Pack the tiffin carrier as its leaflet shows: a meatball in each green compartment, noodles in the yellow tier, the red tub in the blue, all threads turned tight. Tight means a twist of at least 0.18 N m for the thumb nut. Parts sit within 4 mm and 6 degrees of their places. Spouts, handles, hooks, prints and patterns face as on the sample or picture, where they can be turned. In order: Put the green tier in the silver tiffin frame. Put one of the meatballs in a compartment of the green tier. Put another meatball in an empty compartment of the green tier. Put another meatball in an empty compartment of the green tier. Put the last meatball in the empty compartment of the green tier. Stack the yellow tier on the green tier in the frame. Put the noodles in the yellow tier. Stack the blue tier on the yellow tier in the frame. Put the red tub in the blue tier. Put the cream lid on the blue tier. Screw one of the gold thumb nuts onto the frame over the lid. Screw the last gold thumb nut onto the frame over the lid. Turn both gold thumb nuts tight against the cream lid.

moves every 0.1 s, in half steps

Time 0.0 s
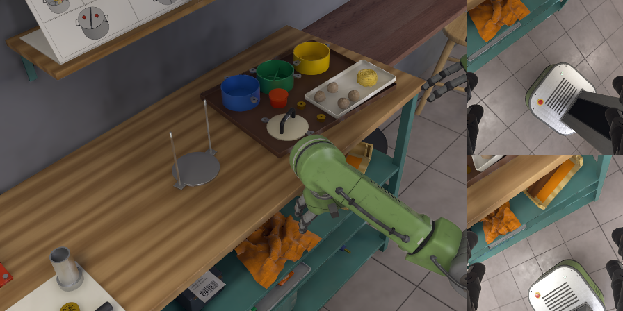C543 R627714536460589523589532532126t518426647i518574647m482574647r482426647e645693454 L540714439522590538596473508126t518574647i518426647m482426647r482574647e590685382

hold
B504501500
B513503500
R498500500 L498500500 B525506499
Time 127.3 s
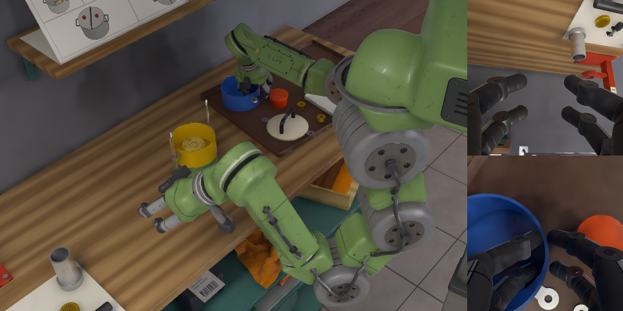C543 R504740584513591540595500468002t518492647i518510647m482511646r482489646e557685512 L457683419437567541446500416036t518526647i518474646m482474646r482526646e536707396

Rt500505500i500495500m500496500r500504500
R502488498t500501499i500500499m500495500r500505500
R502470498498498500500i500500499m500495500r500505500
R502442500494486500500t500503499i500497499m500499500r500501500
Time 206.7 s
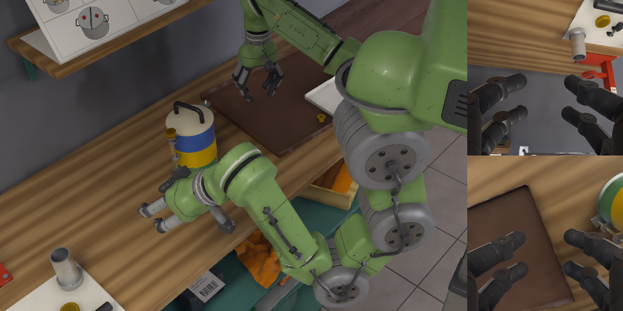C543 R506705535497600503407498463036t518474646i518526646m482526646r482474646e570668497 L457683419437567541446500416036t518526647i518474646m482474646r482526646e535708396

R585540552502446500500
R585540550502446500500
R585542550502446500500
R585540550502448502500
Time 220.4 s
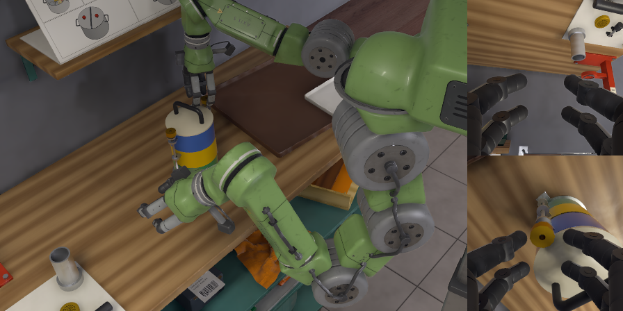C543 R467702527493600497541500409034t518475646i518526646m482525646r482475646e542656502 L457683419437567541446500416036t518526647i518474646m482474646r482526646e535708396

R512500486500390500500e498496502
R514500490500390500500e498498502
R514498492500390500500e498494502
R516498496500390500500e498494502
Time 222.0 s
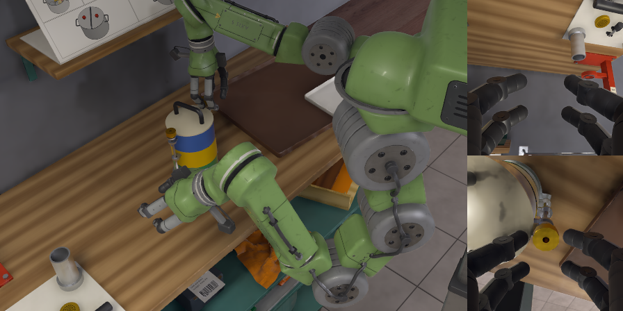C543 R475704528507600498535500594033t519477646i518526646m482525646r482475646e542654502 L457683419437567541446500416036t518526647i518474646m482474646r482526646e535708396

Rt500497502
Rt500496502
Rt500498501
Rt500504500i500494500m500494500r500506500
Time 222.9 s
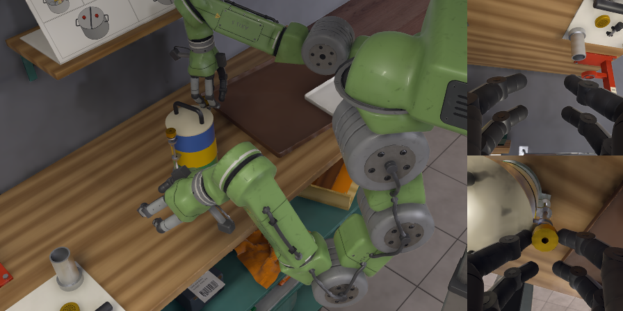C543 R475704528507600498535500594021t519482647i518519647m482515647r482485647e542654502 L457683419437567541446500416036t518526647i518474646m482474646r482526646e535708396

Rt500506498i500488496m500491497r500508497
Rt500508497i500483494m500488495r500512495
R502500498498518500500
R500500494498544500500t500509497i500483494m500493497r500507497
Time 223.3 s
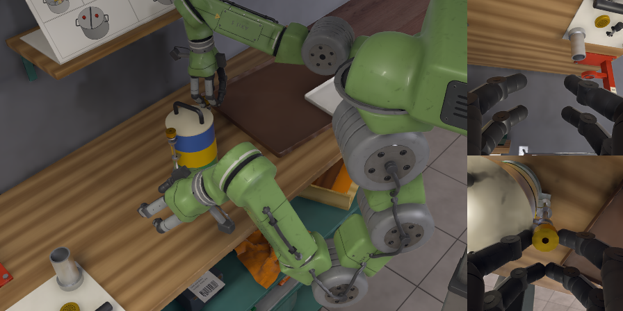C543 R475705528507600497540500592019t519483646i518518647m482506643r482493643e542655502 L457683419437567541446500416036t518526647i518474646m482474646r482526646e535708396

R496500490500572500500i500484495m500495498
R492500488500594500500r500505498
R490500490500606500500
R488500492500610500500e494520502
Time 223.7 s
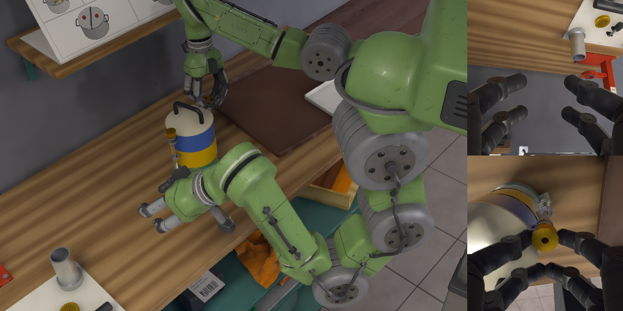C543 R473705526504600494587500550019t519483646i518518647m482506643r482493643e541659502 L457683419437567541446500416036t518526647i518474646m482474646r482526646e535708396

R486500496500610500500
R486500498500610500500e494518502
R488500502500610500500e494516504
R488500504500612500500
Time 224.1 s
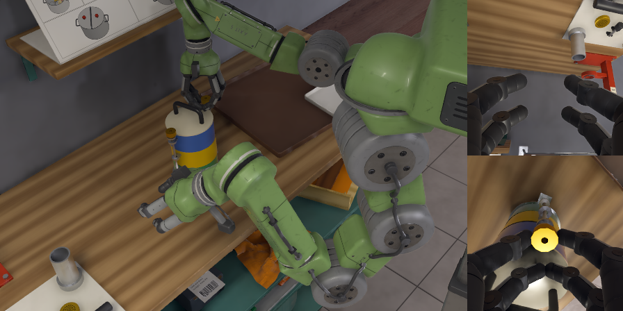C543 R469705525498600493596500472019t519482647i518518647m482506643r482493643e540663503 L457683419437567541446500416036t518526647i518474646m482474646r482526646e535708396

R490500508500612500500
R492500510500610500500
R496500512500610500500
R498500514500612500500
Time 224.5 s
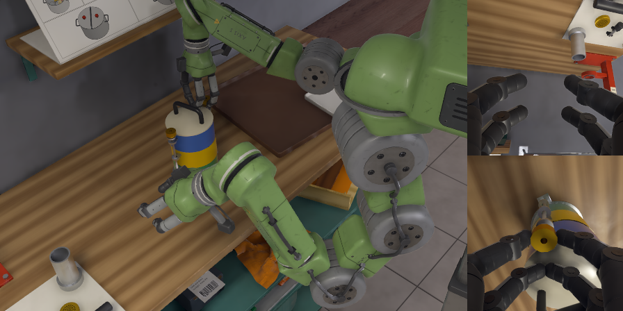C543 R467705527494600497545500411019t519482647i518517647m482506643r482493643e539668503 L457683419437567541446500416036t518526647i518474646m482474646r482526646e534708396

R500500514500612500500
R504500514500610500500t500511496i500487495e498508502
R508500514500610500500e502504502
R510500514500610500500e502502502
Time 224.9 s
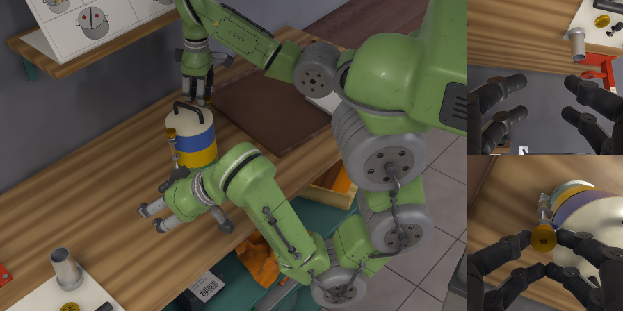C543 R467705531494600502466500406019t518481647i518517647m482506643r482493643e538671503 L457683419437567541446500416036t518526647i518474646m482474646r482526646e535708396

R514500512500610500500
R516500510500612500500e500496500
R516500506500612500500
R518500503500610500500
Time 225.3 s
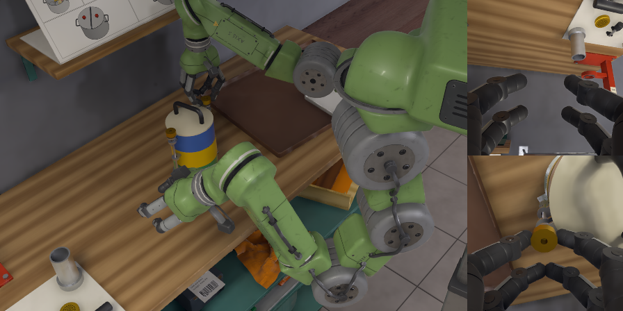C543 R469705534497600506408500460019t518482647i518517647m482506643r482493643e538670504 L457683419437567541446500416036t518526647i518474646m482474646r482526646e535708396

R520500501500610500500
R518500497500610500500
R518500493500610500500
R516498490500610500500
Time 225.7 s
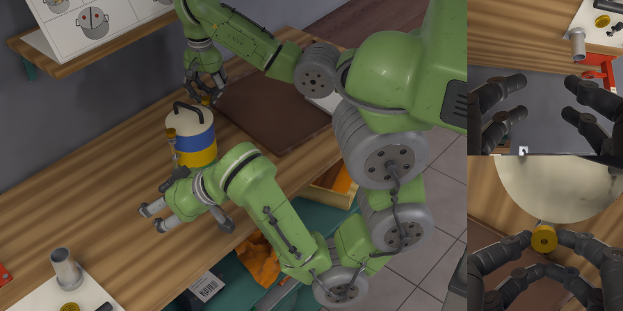C543 R473705534503600506408500539019t518482647i518518647m482506643r482493643e538670503 L457683419437567541446500416036t518526647i518474646m482474646r482526646e535708396

R514498488500610498500
R512500484500610498500
R508500484500600500500
R506498486500582500500
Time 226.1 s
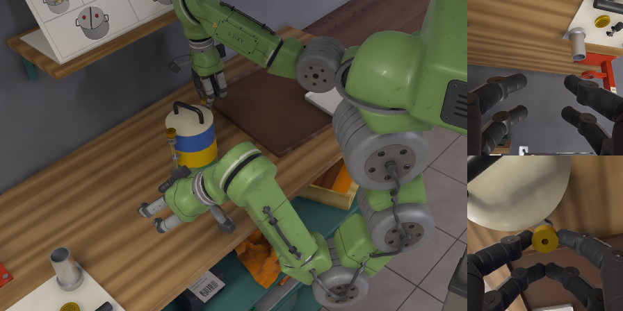C543 R475705531507600503462500593019t518483646i518518647m482506643r482493643e539666503 L457683419437567541446500416036t518526647i518474646m482474646r482526646e535708396

R504498490500552500500
R502500494500522500500
hold
R502498498500500500500
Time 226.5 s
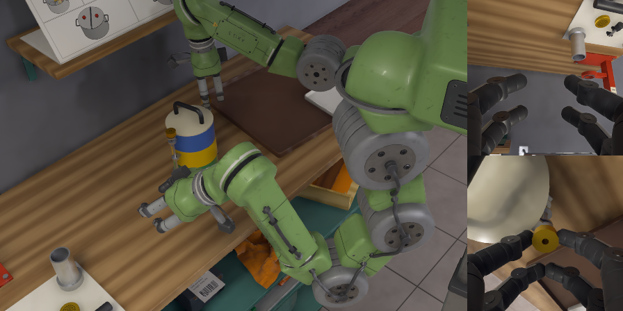C543 R475705530507600501486500599019t518483646i518518647m482506643r482493643e539666503 L457683419437567541446500416036t518526647i518474646m482474646r482526646e535708396

hold
hold
hold
hold
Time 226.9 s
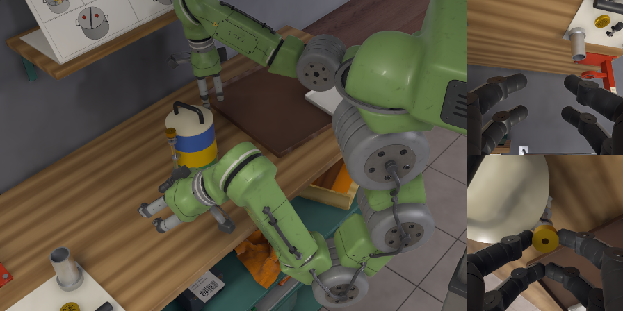C543 R475705530508600501486500599019t518483646i518518647m482506643r482493643e539666503 L457683419437567541446500416036t518526647i518474646m482474646r482526646e535708396

hold
hold
hold
Ri499486495
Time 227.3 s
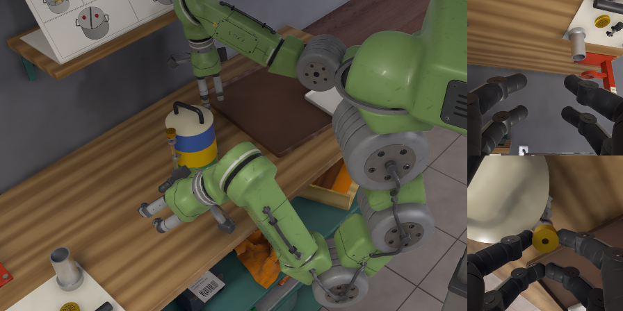C543 R475705530508600501486500599019t518483646i518518647m482506643r482493643e539666503 L457683419437567541446500416036t518526647i518474646m482474646r482526646e535708396

Rt500504498i499493498m500498499r500502499
Rt500499500i500500501m500501500r500499500
Ri500501500
Rt500498500i500501500m500502500r500498500
Rt500498500i500502499m500502500r500498500
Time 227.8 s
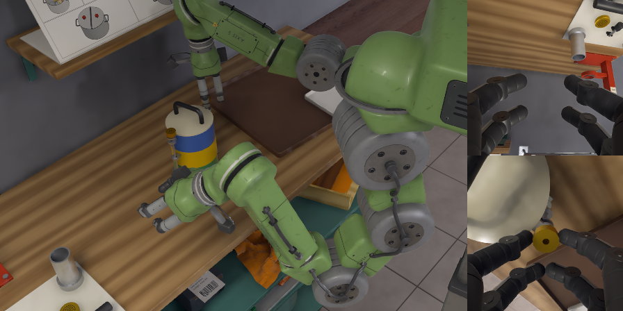C543 R475705530508600501486500599023t518481646i518521647m482508644r482492644e539665503 L457683419437567541446500416036t518526647i518474646m482474646r482526646e535708396

Rt500496500i500503499m500503500r500497500
Rt500491500i500507499m500513502r500487502
Rt500490500i500505500m500514502r500486502
Rt500491500i500502500m500513502r500488502
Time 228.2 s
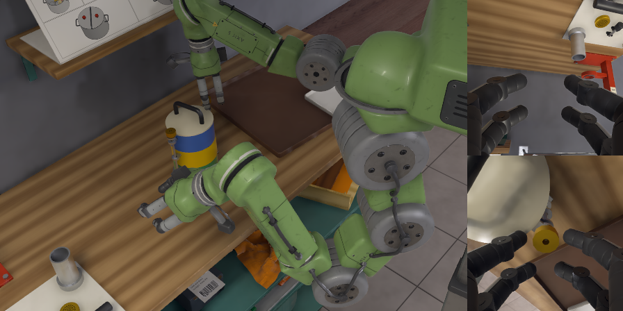C543 R475705530507600501485500599036t518474646i518526646m482519645r482480645e539665503 L457683419437567541446500416036t518526647i518474646m482474646r482526646e535708396

Rr500493501
R502496502500484500500t500496501m500504501r500496501
R502490506500456500500
R498486508500428500500t501500501
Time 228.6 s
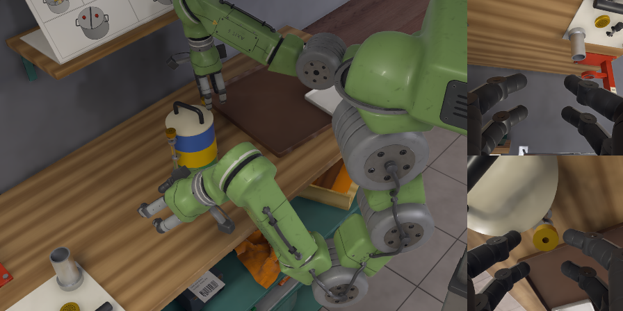C543 R475704531507600502465500594040t518469647i518525646m482524646r482475646e539664503 L457683419437567541446500416036t518526647i518474646m482474646r482526646e535708396

R496488510500406500500t500504500m500501500
R494490510500394500500t500505500
R492494510500390500500t500504500
R490498508500390500500
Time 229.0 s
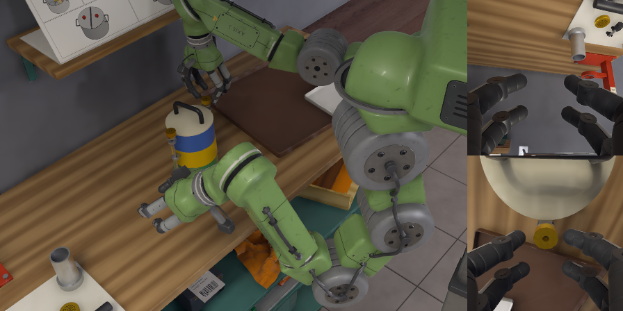C543 R473702533504600507409501542035t518474647i518525646m482525646r482475646e540662502 L457683419437567541446500416036t518526647i518474646m482474646r482526646e535708396

R488498506500390502500
R488500502500390502500
R488498498500390502500
R490498494500390500500
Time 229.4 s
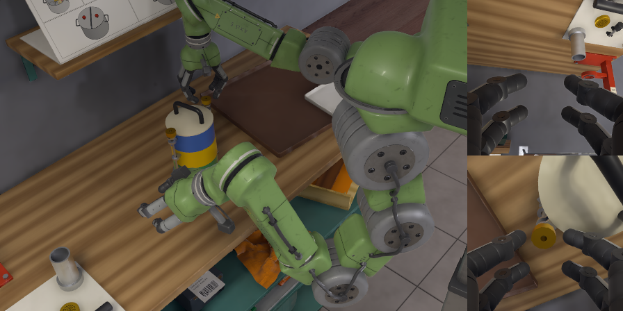C543 R469702533497600507407500463035t519475647i518525646m482525646r482475646e541660502 L457683419437567541446500416036t518526647i518474646m482474646r482526646e535708396

R490498492500390500500
R492498490500390500500
R494498488500390500500
R496498486500392500500
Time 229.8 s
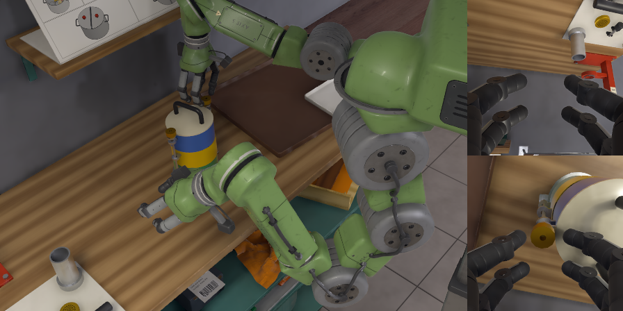C543 R467702531494600503463500407035t519475647i518525646m482525646r482475646e541658502 L457683419437567541446500416036t518526647i518474646m482474646r482526646e535708396

R498498486500390502500
R502498484500390502500
R506500484500390500500e498496502
R508498484500390500500e496500504
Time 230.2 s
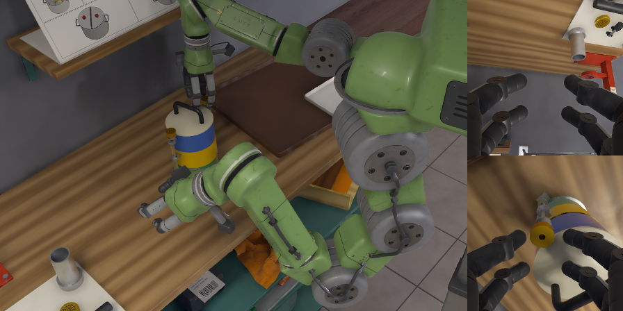C543 R467702527493600497541500409035t519475647i518525646m482525646r482475646e542656502 L457683419437567541446500416036t518526647i518474646m482474646r482526646e535708396

R510498488500390500500e496498504
R514498490500390500500e498496504
R516500492500388500500e496498502
R516498494500388500500e496498502
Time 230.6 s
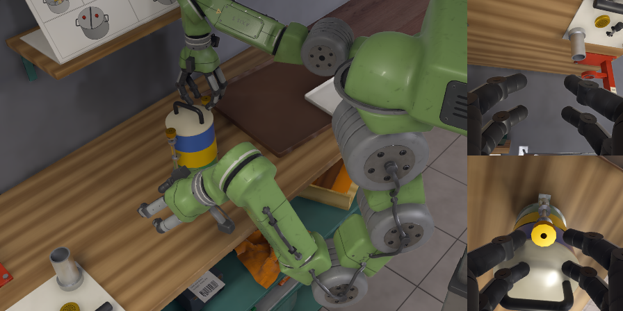C543 R470702525498600493595500468035t519475647i518525646m482525646r482475646e542655502 L457683419437567541446500416036t518526647i518474646m482474646r482526646e535708396

R518498497498390500500e496496502
R518498499498390500500e498494502
R518500503500390500500e498496500
R516502506500388500500e498496500
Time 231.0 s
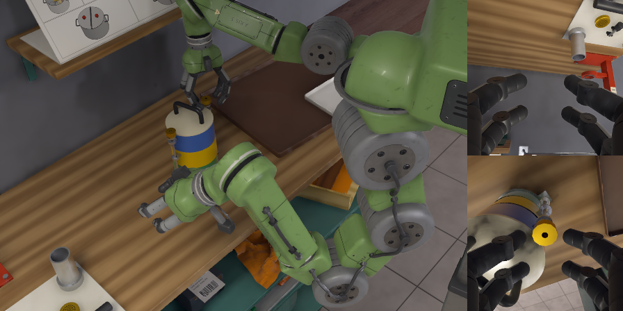C543 R473702525504600493589500546035t519475647i518525646m482525646r482475646e541654502 L457683419437567541446500416036t518526647i518474646m482474646r482526646e535708396

R516506508500388500500e498500500
R512510510500400500500e498506500
R510512508500418500500
R506508506500448500500
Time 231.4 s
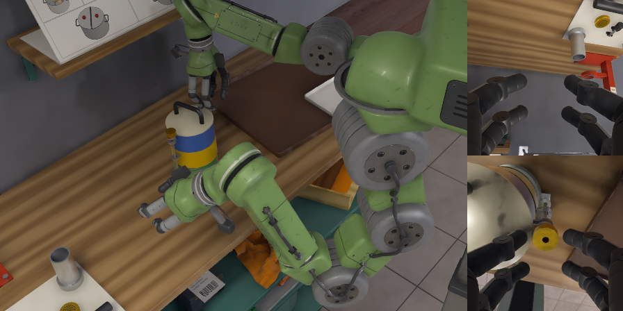C543 R475704528507600497541500591033t519476646i518525646m482525646r482475646e541655502 L457683419437567541446500416036t518526647i518474646m482474646r482526646e535708396

R504506502500478500500
R504504500500494500500
hold
hold
Rt500505500i500494500m500495500r500505500
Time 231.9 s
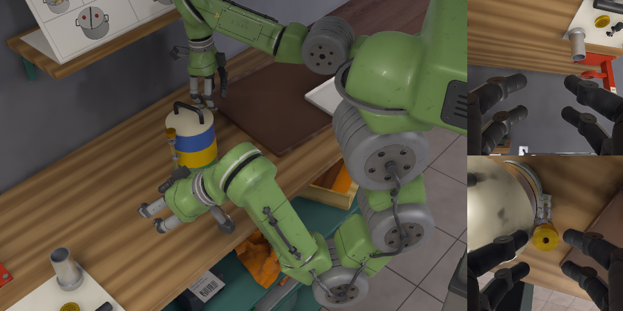C543 R475704528507600497535500594033t519477646i518525646m482525646r482475646e542654502 L457683419437567541446500416036t518526647i518474646m482474646r482526646e535708396

Rt500510500i500488500m500489500r500511500
Rt500502500i500496499m500496499r500504499
Rt500504498i500491497m500491497r500509497
Rt500506497i500489495m500491496r500509496
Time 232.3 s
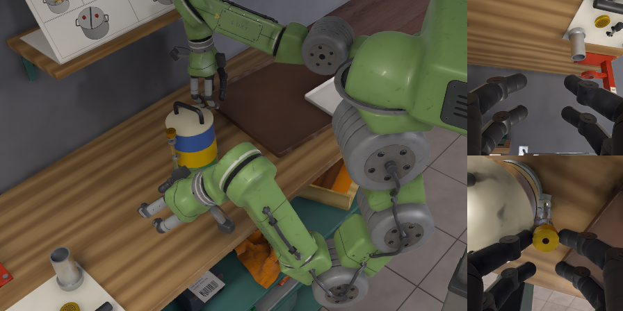C543 R475705528507600497536500593022t519482646i518520646m482518645r482483645e542654502 L457683419437567541446500416036t518526647i518474646m482474646r482526646e535708396

Rm500491497r500509497
R502500496500518500500t500507498i500489496m500493498r500507498
R500500494500544500500t500508498i500488496
R496498492500572500500
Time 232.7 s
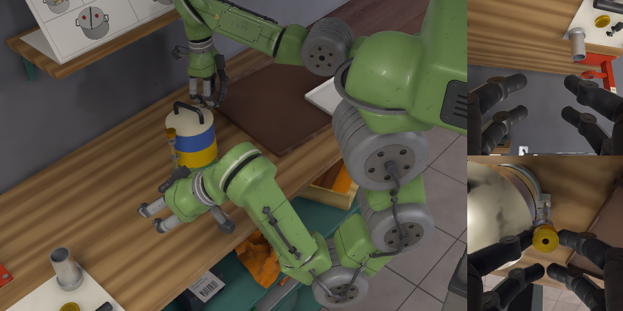C543 R475705527507600496549500587020t519483645i518519646m482508642r482492642e542656502 L457683419437567541446500416036t518526647i518474646m482474646r482526646e535708396

R494498490500594500500
R492500490500606500500
R490500494500610500500e496522504
R490500496500610500500e496516502
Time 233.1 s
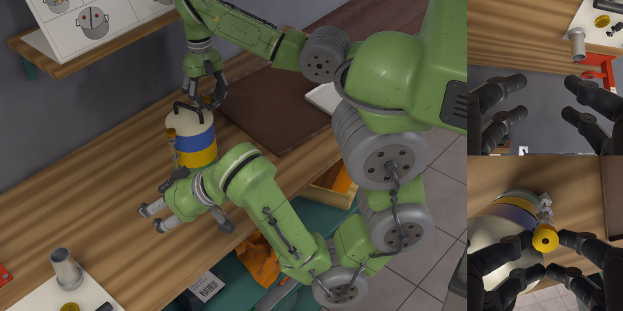C543 R472705525503600493595500531019t519483646i518519646m482508642r482493642e541661503 L457683419437567541446500416036t518526647i518474646m482474646r482526646e535708396

R490498498500610500500e496514502
R490498502500612500500
R490500504500612500500
R492500508500612500500
